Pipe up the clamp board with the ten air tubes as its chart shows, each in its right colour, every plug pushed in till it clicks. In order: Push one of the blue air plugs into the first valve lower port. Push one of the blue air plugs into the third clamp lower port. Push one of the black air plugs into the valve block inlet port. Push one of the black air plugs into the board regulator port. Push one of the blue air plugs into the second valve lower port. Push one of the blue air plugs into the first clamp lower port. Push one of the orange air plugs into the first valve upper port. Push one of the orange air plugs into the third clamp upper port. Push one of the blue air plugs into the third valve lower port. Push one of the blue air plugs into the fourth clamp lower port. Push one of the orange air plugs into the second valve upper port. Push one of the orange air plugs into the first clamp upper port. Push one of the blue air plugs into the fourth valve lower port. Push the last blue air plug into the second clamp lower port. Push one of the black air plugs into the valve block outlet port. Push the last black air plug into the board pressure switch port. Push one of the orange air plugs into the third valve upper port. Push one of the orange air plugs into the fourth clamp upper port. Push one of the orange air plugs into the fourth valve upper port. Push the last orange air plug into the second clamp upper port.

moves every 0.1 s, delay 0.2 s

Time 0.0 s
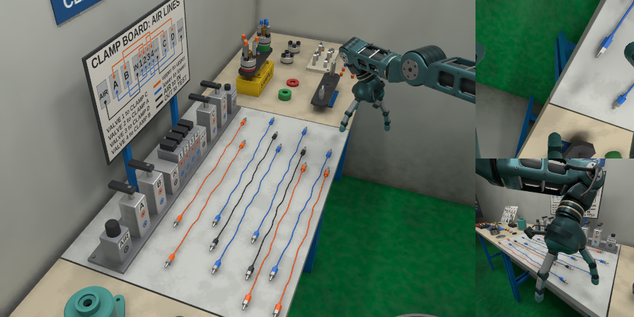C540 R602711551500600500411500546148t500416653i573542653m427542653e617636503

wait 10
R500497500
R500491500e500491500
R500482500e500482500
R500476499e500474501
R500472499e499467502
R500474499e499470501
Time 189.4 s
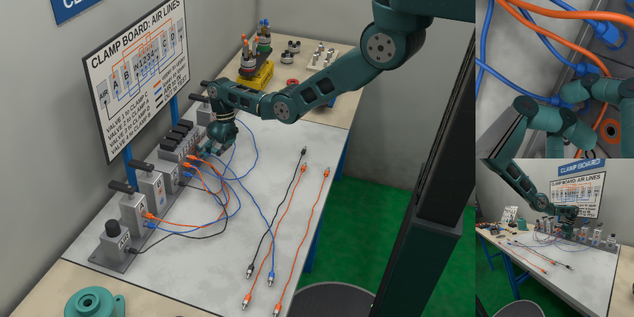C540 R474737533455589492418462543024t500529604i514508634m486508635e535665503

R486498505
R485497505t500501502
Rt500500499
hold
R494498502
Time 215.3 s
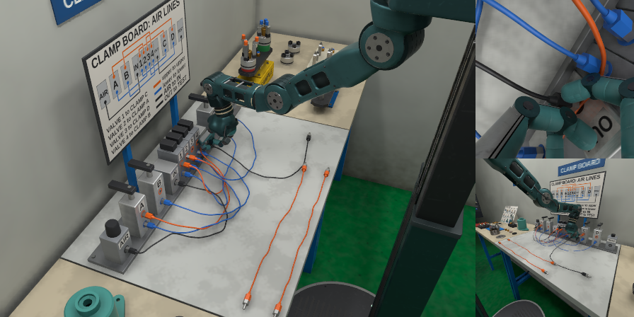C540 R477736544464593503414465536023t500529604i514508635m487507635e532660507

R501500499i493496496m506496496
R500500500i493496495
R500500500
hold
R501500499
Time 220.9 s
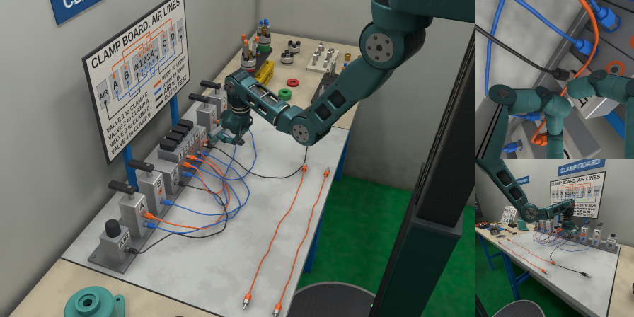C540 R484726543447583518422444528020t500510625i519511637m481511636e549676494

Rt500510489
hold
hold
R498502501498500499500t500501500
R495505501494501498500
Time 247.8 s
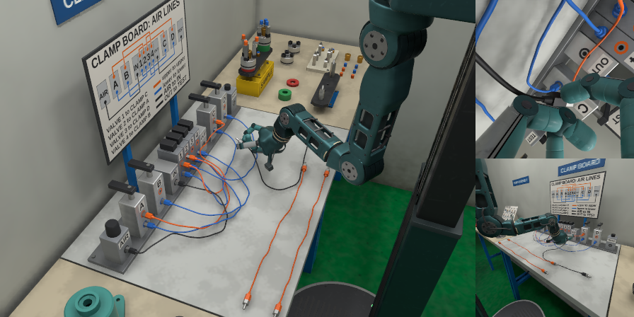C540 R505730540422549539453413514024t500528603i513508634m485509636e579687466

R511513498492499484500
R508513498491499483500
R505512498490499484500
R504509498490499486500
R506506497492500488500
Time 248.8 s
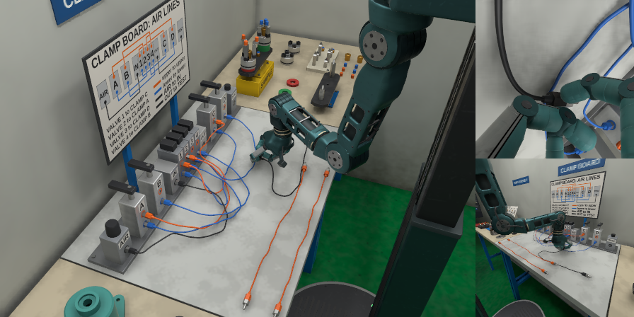C540 R518741535449584520422446531024t500528603i513508634m485509636e572686476

R506498497
hold
hold
hold
R496497501500503503500
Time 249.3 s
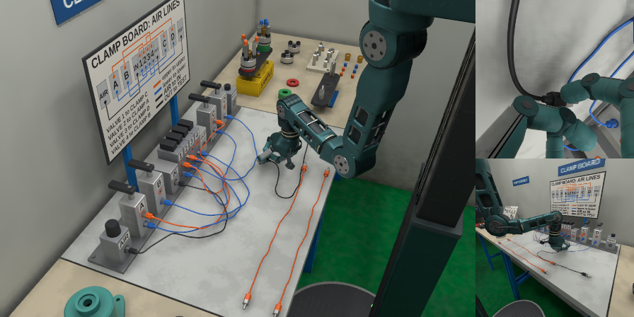C540 R523741533449584520422446531025t500528603i513508634m485509636e575687472

R491493502500506506500
R485489504501508509500
R479487506501510512500
R474488508502512513500
R471490510502512513500
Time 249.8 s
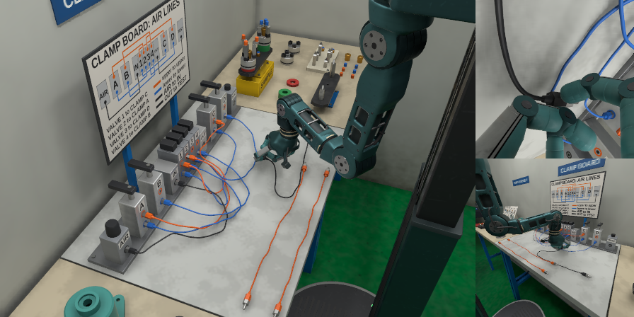C540 R519738534445580524429440536024t500528603i513508634m485509636e575687472

R469494511502512513500
R469497512502512513500
R470501513503511514500
R472503514504511513500
R474504515503511512500
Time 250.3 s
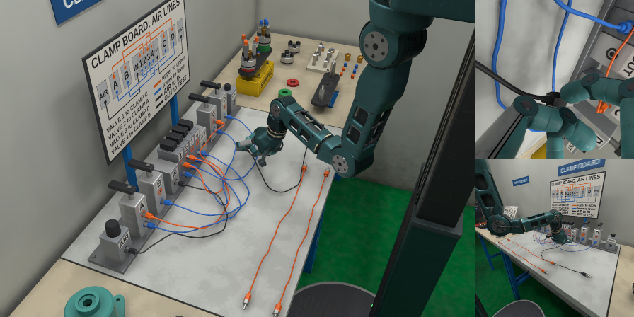C540 R503733540435564540454424547025t500528603i513508634m485509636e574687473

R476504515502510510500
R479504516502509507500
R482503517503508505500
R485501517502505503500
R488499516
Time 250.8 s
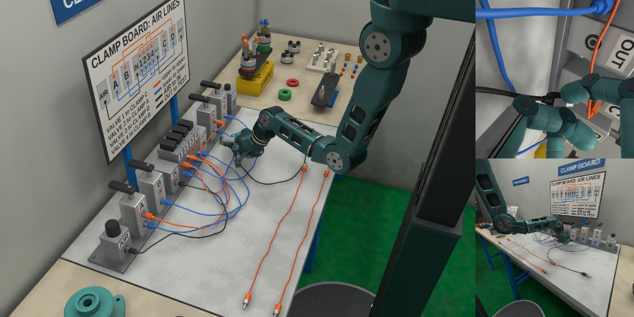C540 R490735548433549556479415549024t500528603i513508634m485509636e569686476

R492497512
R495497508
R497495505
R499492502
R500489501
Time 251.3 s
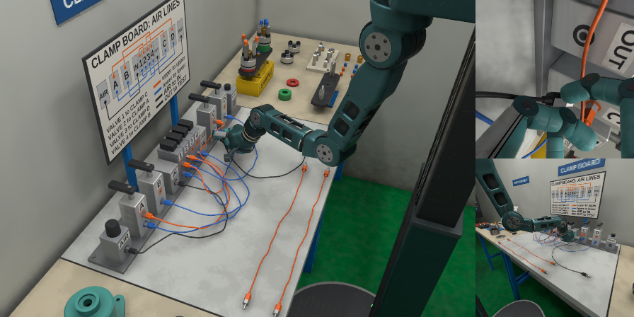C540 R484734556435546560483414548025t500528603i513508634m485509636e564684482

R501488500
R502487500
R503488500
R504488501
R505489502
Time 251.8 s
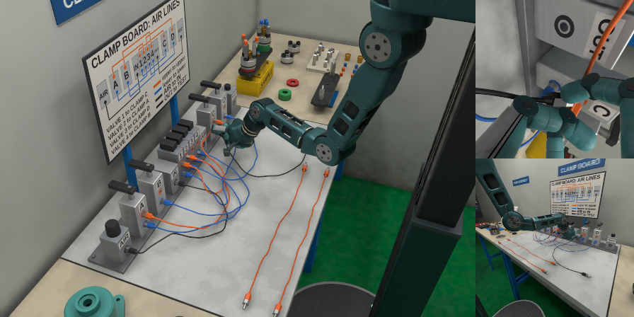C540 R484729556435546560483414548024t500528603i513508634m485509636e564684482

R506491503
R506493504
R505495503
R504497502t500501501
hold
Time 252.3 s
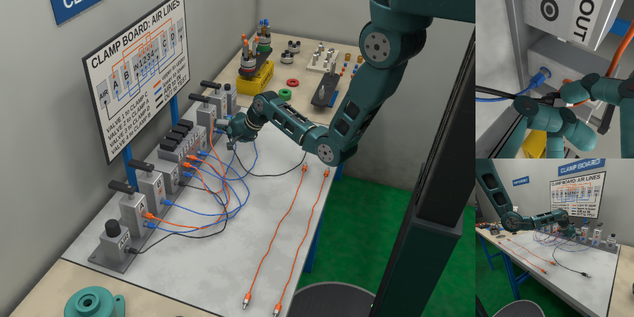C540 R487724557435546560483414548025t500528603i513508634m485509636e565685482

Rt500501502
Rt500500502
hold
hold
R499502499501502502500
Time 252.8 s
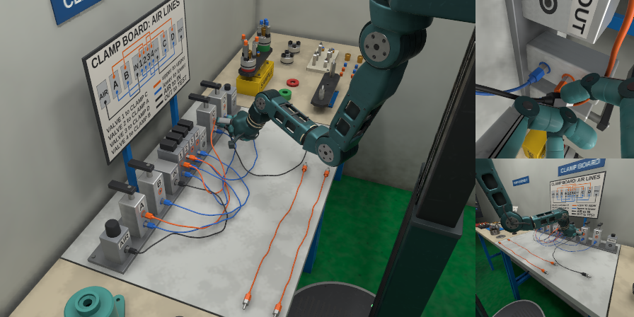C540 R488723558435546560483414548025t500529605i513508634m485509636e566685482

R498504497502504503500
R496510494502503503500
R495514493
R496518493
R498518493
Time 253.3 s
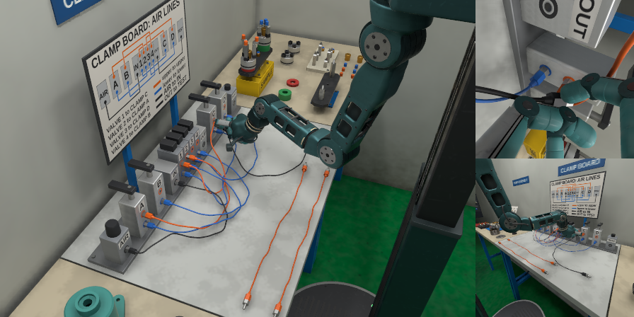C540 R487725557435543563488413547025t500529606i513508634m485509636e566685480

R503517490500498499500
R507513487499496497500
R511508485496493494500
R513504484494490491500
R511502484493489488500
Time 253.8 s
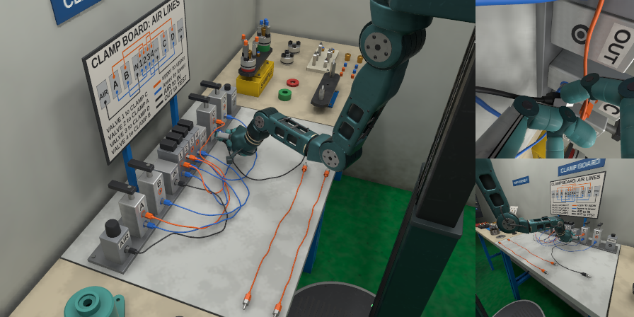C540 R487734552434544561485413547025t500529606i513508634m485509636e568686478

R508501485493490487500
R504500487493489487500
R502500488493488486500
R500500491494487486500
R499499493495487486500
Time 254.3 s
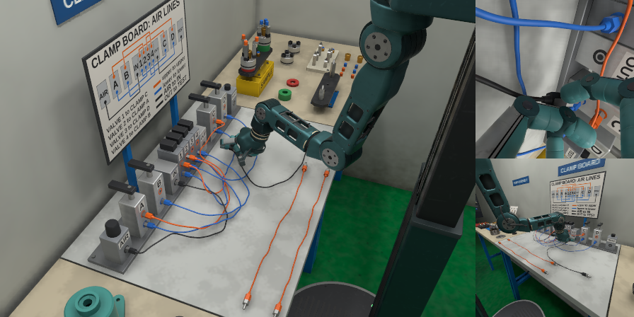C540 R492736543436564543459424551025t500529606i513508634m485509636e567685479

R497499497496486487500
R494499499496486488500
R494499500497487489500
R495498501498489490500
R496499501499493494500
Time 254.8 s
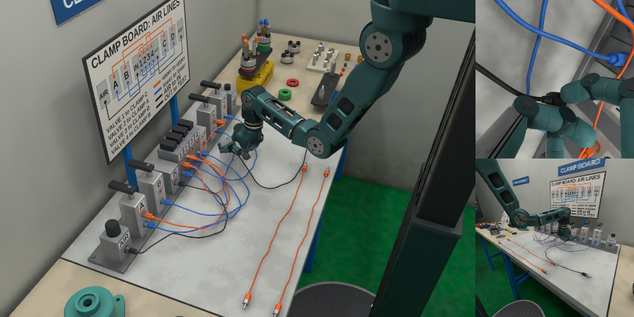C540 R491736539445581521431442544025t500529606i513508634m485509636e557681488

R497500501
R499500500500500499500
hold
hold
hold
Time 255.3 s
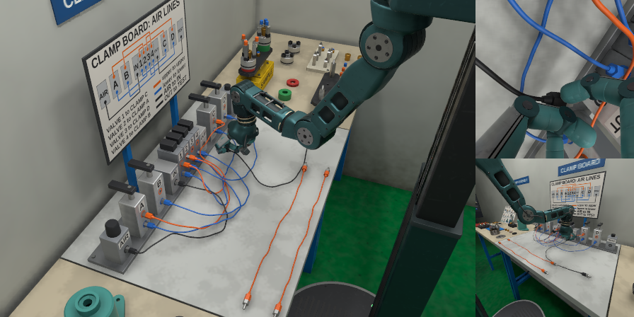C540 R490736540451586514422450537025t500529606i513508634m485509636e552678492

R496500501500500498500
R491500502500499496500
R486500504
R484501506501500498500
R485500506502500499500
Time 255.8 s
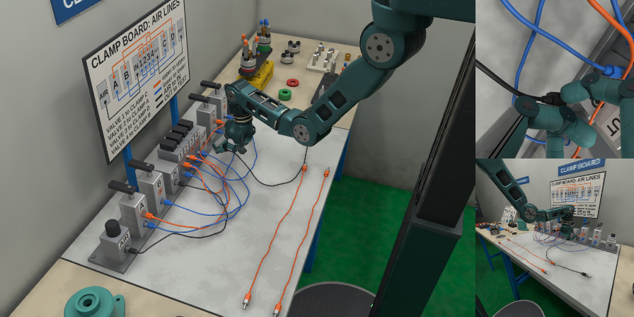C540 R487736540454588514420453536025t500529606i513508634m485509636e549677494

R488499505503500499500
R492499503
R496500502
R498500501
hold
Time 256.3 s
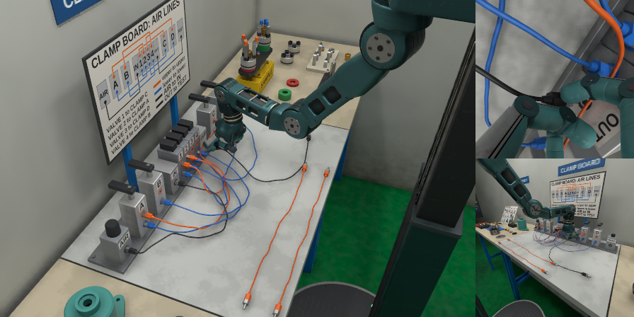C540 R481736543456588517419453535025t500529606i513508634m485509636e543673497

hold
hold
R499500500500500501500
R497500501
R495500502500500501500
R494500503
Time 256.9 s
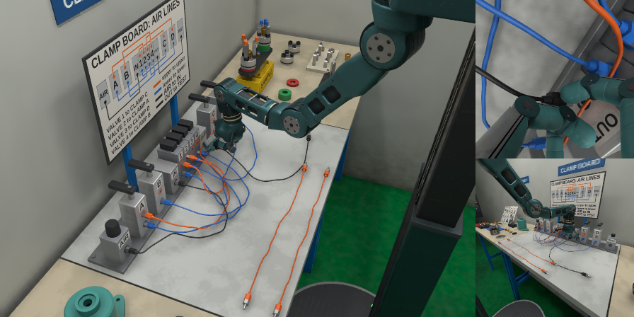C540 R480736543456588517419453535025t500529606i513508634m485509636e542672497

R494500503
R493499502
R494500502
R496500502
hold
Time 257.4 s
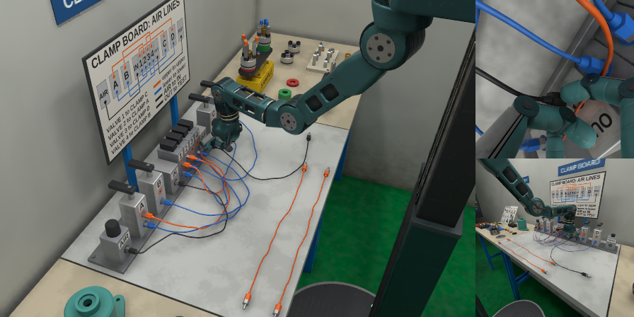C540 R477736544455588517420452535025t500529606i513508634m485509636e540670499

R497499501
hold
hold
R496499501
R495499502
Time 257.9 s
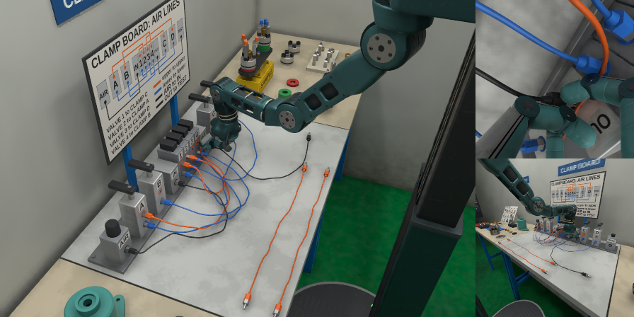C540 R477736544455588517419452535025t500529606i513508634m485509636e539669499

hold
R496500501
hold
hold
R498498501501500501500t500490512i497498503m505497501
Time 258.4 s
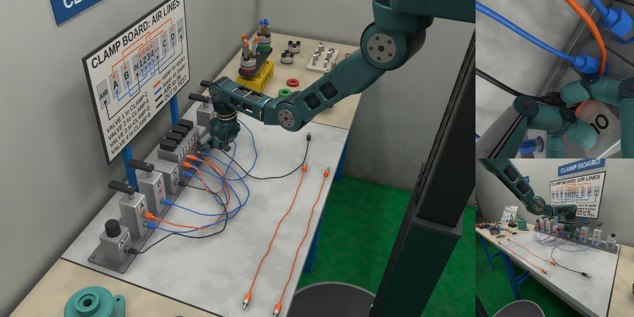C540 R476736545455588517419452535025t500529606i513508634m485509636e538669500

R499494500t500463528i502501503m501499501
R503488499502500502500t500454528i507504503m496502501
R508482497503499503500t500461518i508504501m495503499
R513479495503500503500t500474507i505503500m494503500
R513479495503500504500t500485502m497501500
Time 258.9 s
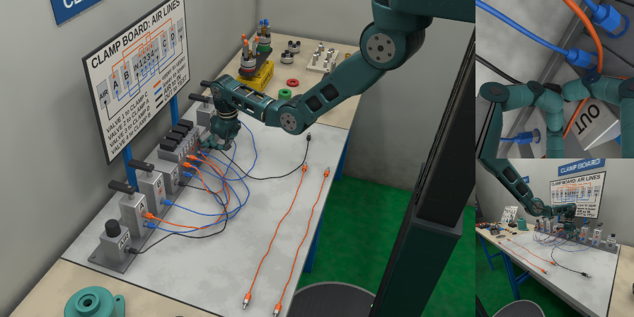C540 R477732544453586519421449534014t500492633i517510637m484509637e540670498

R508487497t500496501
Rt500502500
hold
hold
hold
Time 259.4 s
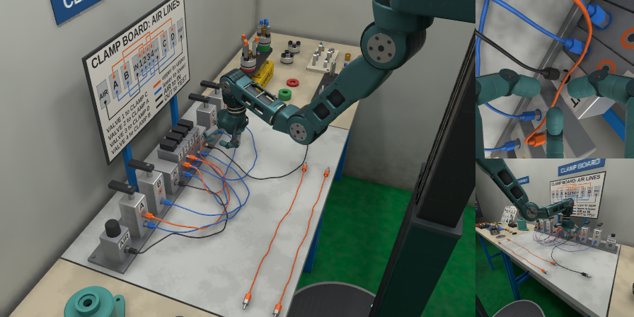C540 R481725543449584521423445532030t500476637i520511637m480511637e546675494

hold
Rt500507507
hold
Rt500515498
Rt500519490
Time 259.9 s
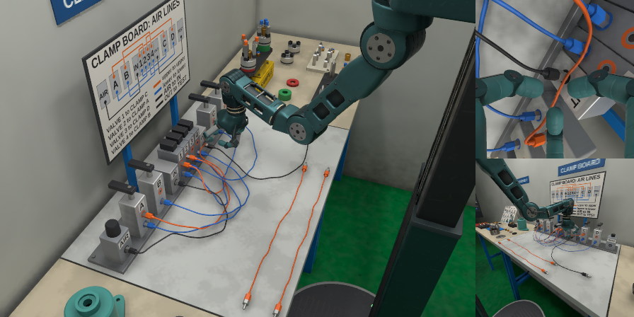C540 R481725543449584521423445532027t500480641i520511637m480511637e546675494

Rt500519490
Rt500518488
Rt500516487
Rt500515486
Rt500514486
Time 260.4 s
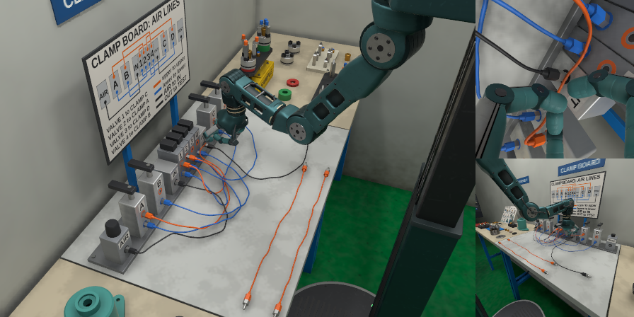C540 R481725543449584521423445532019t500507629i520511637m480511637e546675494

Rt500512487
Rt500511487
Rt500507492
hold
R498504501498500499500
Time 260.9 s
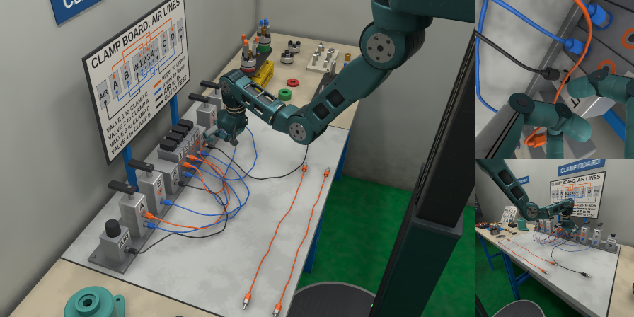C540 R481726543449584521423445532032t500527608i520511637m480511637e546675494

R497510502495499497500
R495518503494499496500
R495523504495499497500t500500501
R497520502
R499513500
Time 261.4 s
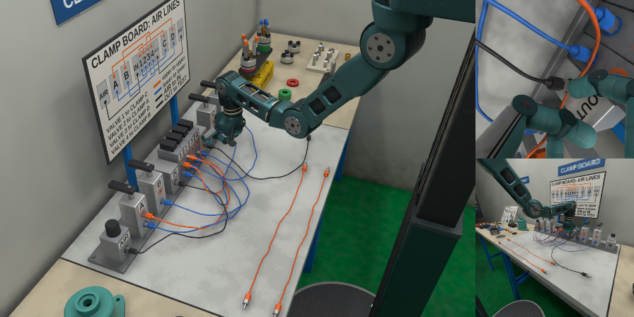C540 R479731544453587515420451534034t500530606i520511637m480511637e543673497

R500507499
hold
R500501500
hold
hold
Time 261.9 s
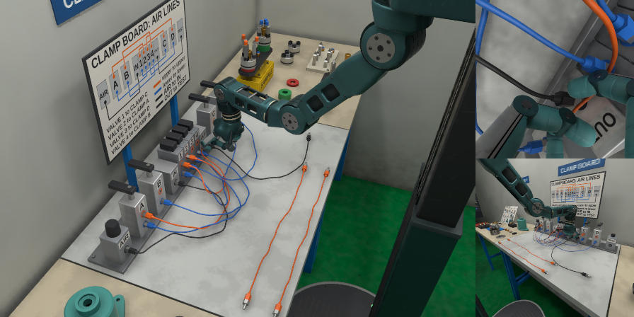C540 R479736544453587514420451535034t500530607i520511637m480511637e541671499

hold
Ri494496502m506496502
hold
Ri489493492m511494492
Ri489493492m511493492
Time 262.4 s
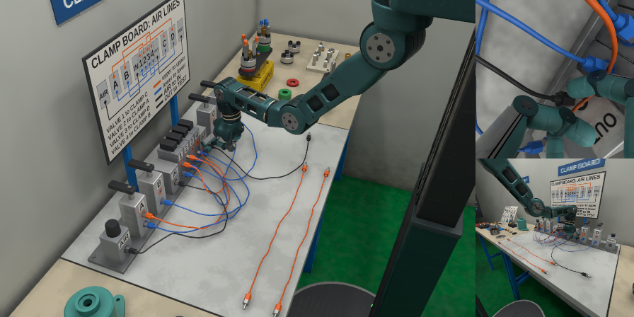C540 R479736544453587514420451535030t500529607i518510638m482510638e541671499

Ri489494491m511494491
Ri489494491m511494491
Rt500500497
Rt500499497
hold
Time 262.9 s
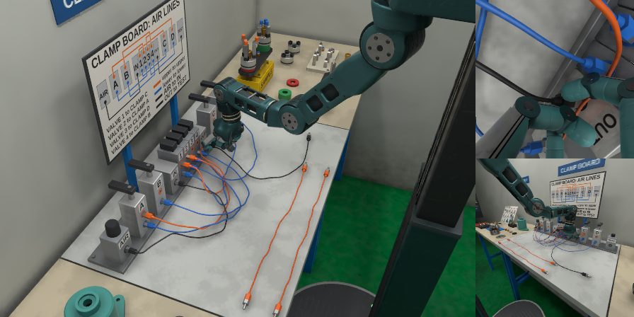C540 R479736544453587514420451535025t500529607i514508636m486508636e541671499

hold
R498500501
R495500502
R492499503
R489499504
R487499505
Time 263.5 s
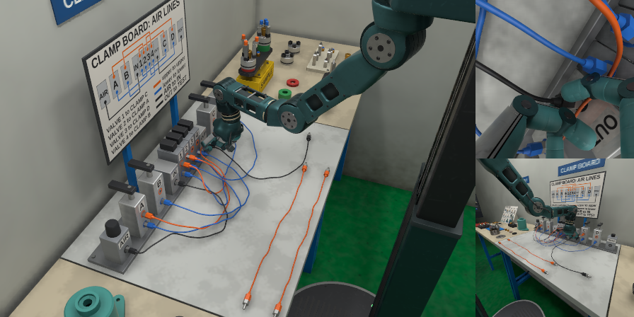C540 R478737544454588514420452535024t500528604i514508636m486508636e540670499

R486498506
R488498505
Rt500500499
hold
R494498502
